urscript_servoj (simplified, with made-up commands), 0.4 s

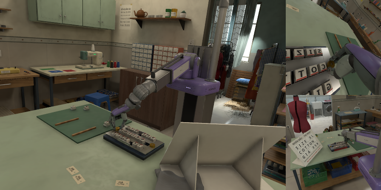R joints -13 77 148 -35 -57 66, 744 79 47, 0 0 -100, 78 -63 0, 19, tips 15 29 122, 23 63 123, 6 64 122, -8 29 66, -17 31 58. Torso joints 668. Base. Camera 1354 862 518, -68 -68 -27, -72 69 8
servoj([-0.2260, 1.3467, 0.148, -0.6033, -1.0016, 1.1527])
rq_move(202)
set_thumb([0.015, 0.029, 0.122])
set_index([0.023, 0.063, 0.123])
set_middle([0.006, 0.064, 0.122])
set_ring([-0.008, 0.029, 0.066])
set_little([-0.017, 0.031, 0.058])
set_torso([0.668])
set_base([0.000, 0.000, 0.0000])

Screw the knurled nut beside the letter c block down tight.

servoj([-0.1652, 1.3383, 0.127, -0.3963, -0.7883, 0.6825])
rq_move(191)
set_thumb([0.014, 0.027, 0.122])
set_index([0.023, 0.064, 0.123])
set_middle([0.006, 0.066, 0.122])
set_ring([-0.008, 0.028, 0.066])
set_little([-0.017, 0.031, 0.057])
